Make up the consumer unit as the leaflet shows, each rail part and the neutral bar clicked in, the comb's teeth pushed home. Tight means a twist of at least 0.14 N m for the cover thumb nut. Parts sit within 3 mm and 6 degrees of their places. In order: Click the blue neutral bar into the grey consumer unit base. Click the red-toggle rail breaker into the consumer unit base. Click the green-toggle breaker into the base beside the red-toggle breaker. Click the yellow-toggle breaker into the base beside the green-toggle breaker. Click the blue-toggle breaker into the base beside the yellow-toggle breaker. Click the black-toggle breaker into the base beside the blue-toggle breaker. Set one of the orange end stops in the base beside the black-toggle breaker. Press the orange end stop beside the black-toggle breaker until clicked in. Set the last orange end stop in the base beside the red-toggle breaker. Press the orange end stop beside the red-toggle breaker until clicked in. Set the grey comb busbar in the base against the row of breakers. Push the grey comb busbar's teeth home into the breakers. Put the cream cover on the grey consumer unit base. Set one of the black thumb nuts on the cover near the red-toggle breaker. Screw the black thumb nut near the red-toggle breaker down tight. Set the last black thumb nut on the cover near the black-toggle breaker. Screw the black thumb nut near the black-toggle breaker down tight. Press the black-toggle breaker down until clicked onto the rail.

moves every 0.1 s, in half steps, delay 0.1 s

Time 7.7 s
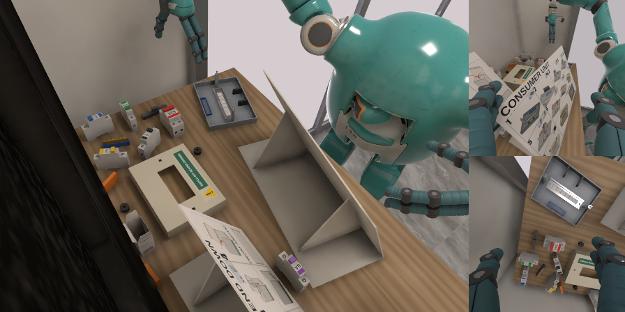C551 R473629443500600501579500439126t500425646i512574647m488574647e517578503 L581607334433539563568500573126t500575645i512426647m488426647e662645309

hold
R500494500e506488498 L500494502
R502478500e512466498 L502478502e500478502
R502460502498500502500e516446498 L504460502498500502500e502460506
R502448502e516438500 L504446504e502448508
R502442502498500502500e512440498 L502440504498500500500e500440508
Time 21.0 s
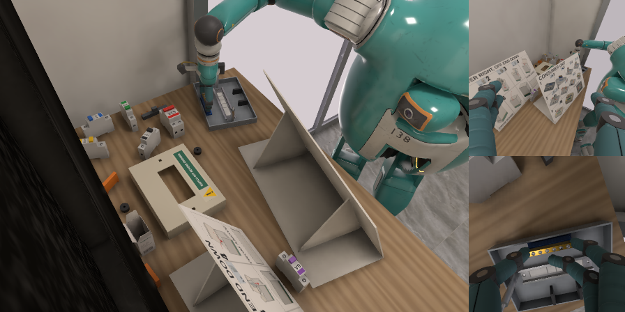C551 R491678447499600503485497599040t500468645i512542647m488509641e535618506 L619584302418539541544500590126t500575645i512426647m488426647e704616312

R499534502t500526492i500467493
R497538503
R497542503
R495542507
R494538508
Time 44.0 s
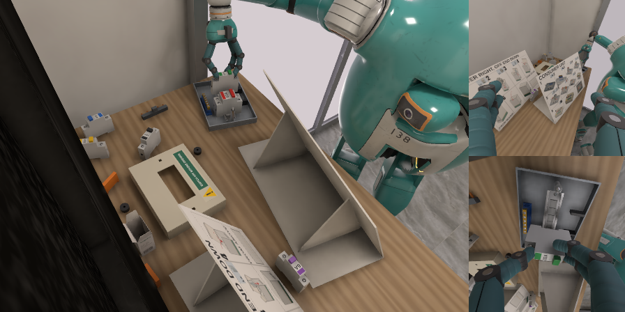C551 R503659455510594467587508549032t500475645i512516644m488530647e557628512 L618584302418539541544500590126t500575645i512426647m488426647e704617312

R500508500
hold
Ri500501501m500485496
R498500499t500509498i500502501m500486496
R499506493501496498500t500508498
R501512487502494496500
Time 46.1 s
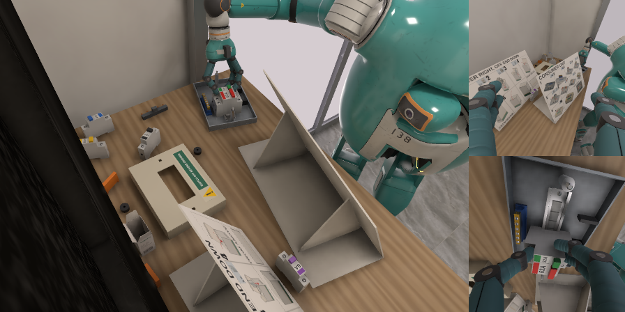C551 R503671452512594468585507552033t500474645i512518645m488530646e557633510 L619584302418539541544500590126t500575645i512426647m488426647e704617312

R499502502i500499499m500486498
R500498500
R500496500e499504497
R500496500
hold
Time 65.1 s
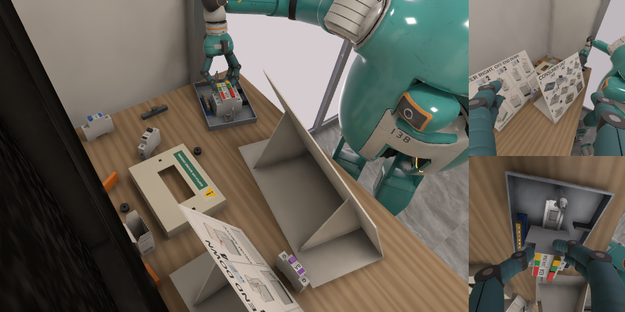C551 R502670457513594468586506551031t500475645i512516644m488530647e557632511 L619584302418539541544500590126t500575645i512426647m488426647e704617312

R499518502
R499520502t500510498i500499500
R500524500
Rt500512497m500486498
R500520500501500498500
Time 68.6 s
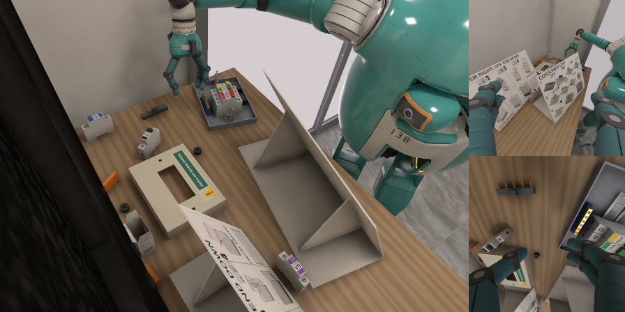C551 R476659435505595469578516561059t500462645i512537646m488537647e530622502 L619584302418539541544500590126t500575645i512426647m488426647e704617312

R409496409506498516500
R409496413509500515500
R405494416512502514500
R404496424518506514500
R405498438522510514500e439444398 Le500498500
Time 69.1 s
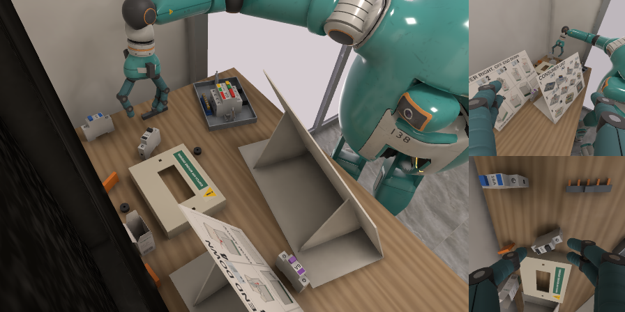C551 R450657411494597478575519564059t500462645i512537646m488537647e506612481 L619584302418540541544500590126t500575645i512426647m488426647e704617312

R413498459523514512500e454458404 Le500498500
R425500481524516510500e467468414 Le500498500
R437500499525516508500e477478427 Le502500501
R445498511523516508500e482490436
R449498524524518506500e487498440
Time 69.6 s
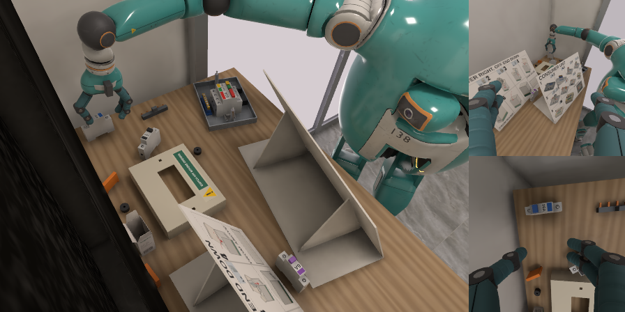C551 R428657405483599502581513557059t500462645i512537646m488538647e494601455 L618584302418540541544500590126t500575645i512426647m488426647e704617312

R454498532525518507500
R468496530522514505500
R479498524515512504500
R487498514509506504500
R497500503504502502500
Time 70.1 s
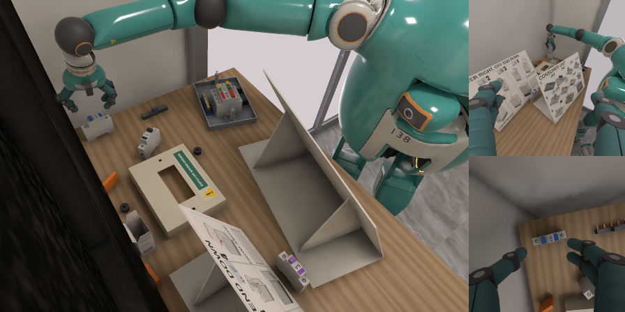C551 R419656413481595523588507547059t500462645i512537646m488538647e492602442 L618584302418539541544500590126t500575645i512426647m488426647e704617312

hold
hold
hold
hold
R499512502
R497526503
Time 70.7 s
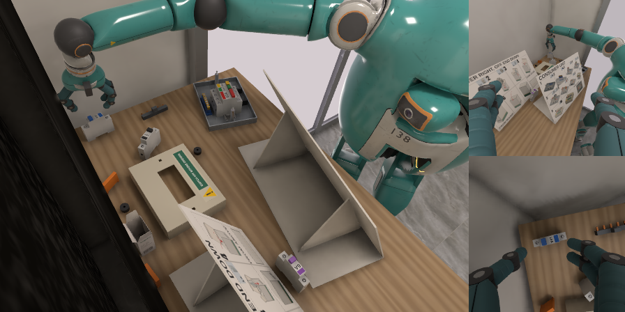C551 R418656413480595524588507547059t500462645i512537646m488538647e492602441 L619584302418539541544500590126t500575645i512426647m488426647e704617312

R496546505
R496558505
R498552506
R497538503501500503500
R497522501
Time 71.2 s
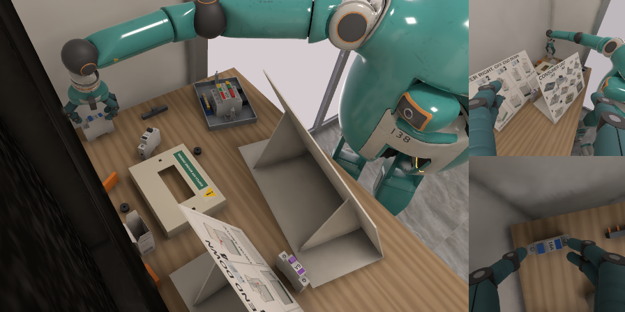C551 R418668414480595524588507547059t500462645i512537646m488538647e492608441 L618584302418539541544500590126t500575645i512426647m488426647e704617312

R500512500
R500506500
hold
hold
Rt500504500i500496500m500496500
Rt500512500i500488500m500488500
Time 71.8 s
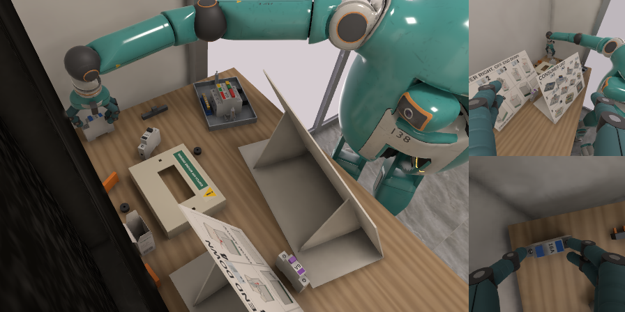C551 R417671414479595524588507547059t500462645i512537646m488537647e492610440 L619584302418539541544500590126t500575645i512426647m488426647e704617312

Rm500488500
Rt500501500i500499500m500499500
Rt500503499i500498500m500498499
Rt500507498i500495499m500496498
Rt500515496i500488498m500488497
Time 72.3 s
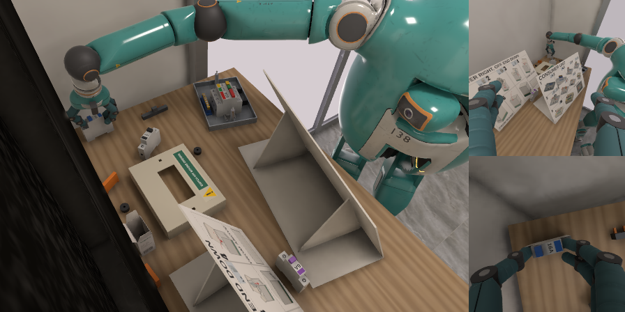C551 R417671414479595524588507547043t500470645i512530646m488529646e492609440 L619584302418539541544500590126t500575645i512426647m488426647e704617312

Rt500513497m500490498
Ri500488497
Ri500486497m500496500
Rt500511498i500485497
R500496500i500484497m500498500
R500480500t500511497m500498500
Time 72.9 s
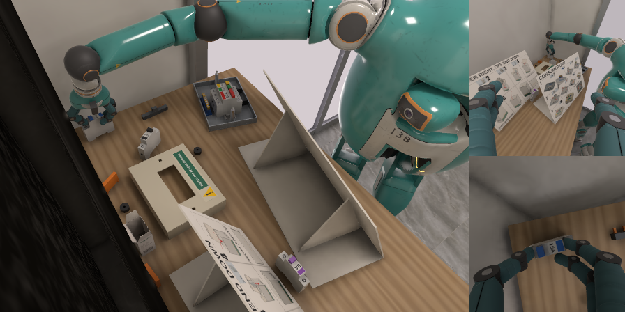C551 R417671414479595524588507547032t500475645i512530647m488518644e492609440 L619584302418539541544500590126t500575645i512426647m488426647e704617312

R502460501498498499500
R510440507499492497500t500509497i500486497m500500501
R519432512501484494500t500507498i500487497m500502500
R525444517499476491500t500506499i500488498m500503501
R531462520499472491500t500505499i500489498
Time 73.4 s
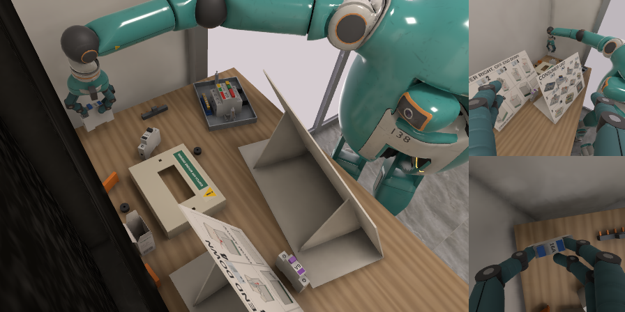C551 R419659416480595523585505552032t500475645i512531647m488517645e492602445 L618584302418539541544500590126t500575645i512426647m488426647e704617312

R530476517499472491500i500488498m500502501e512460542 Le500502500
R525484513499476491500m500502500e512470529
R521488511499480493500t500505498i500490498
R521488511501480494500
R522492514501480494500i500489497
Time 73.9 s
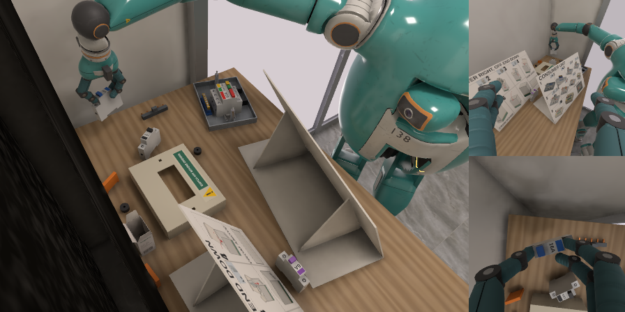C551 R427652420483597518570500571034t500474645i512530647m488520645e495590456 L618584302418539541544500590126t500575645i512426647m488426647e704616312

R522492514499480493500t500509498i500487497m500498500
R525492517499476493500t500512497i500485496m500496499
R532488522499470493500
R546486530498458490500t500512497i500484496m500496499
R558484538497444488500t500511497i500486497m500499500
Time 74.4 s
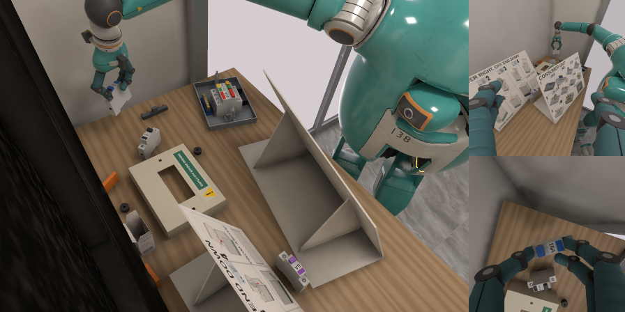C551 R434650424485598513552496585032t500474645i512530647m488517645e498592466 L618584302418539541544500590126t500575645i512426647m488426647e704617312

R564482543497438488500t500509497i500487497
R567482542494436489500t500508498m500502501
R567486542493434491500t500506499i500488498m500503501
R569490543492432492500t500505499i500489498m500503501
R569492543492432492500i500490498m500503501
